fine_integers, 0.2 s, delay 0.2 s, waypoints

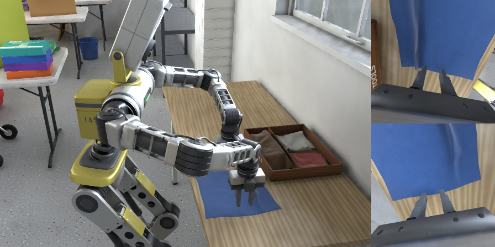R 461 -158 47, 0 0 -100, 97 24 0, 32. L 405 69 47, 0 0 -100, -97 -24 0, 32. Base. Camera 364 -1153 866, -9 88 -47, 99 10 0
46064,-15760,4717,-19406,-24704,-6,3212,40483,6947,4733,24684,-19368,-13,3177,0,0,0

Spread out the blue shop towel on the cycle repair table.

46132,-15675,4773,-19455,-24651,-130,3212,40540,6946,4740,24655,-19406,80,3177,26,18,3
